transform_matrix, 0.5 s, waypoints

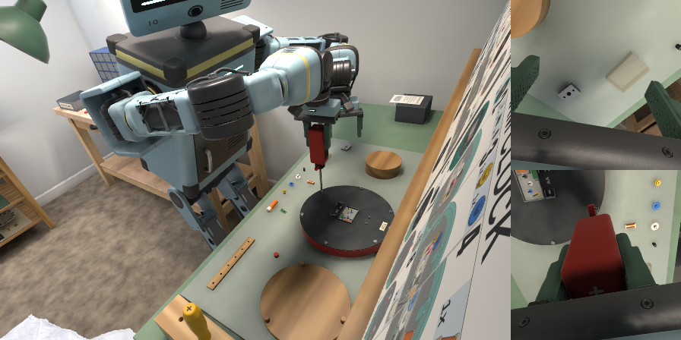R 381 52 215, 0 -3 -100, -100 -7 0, 42. L 358 248 129, 1 -1 -100, -88 -47 0, 110. Base. Camera 722 -583 651, -56 60 -57, 80 58 -18
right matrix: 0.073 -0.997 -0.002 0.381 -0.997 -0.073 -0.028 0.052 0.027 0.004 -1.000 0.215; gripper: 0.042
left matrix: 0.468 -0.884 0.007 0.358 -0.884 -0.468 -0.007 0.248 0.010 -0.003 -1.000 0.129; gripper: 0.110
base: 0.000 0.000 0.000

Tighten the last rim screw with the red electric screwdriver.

right matrix: 0.013 -1.000 -0.002 0.380 -1.000 -0.013 -0.023 -0.009 0.023 0.002 -1.000 0.237; gripper: 0.032
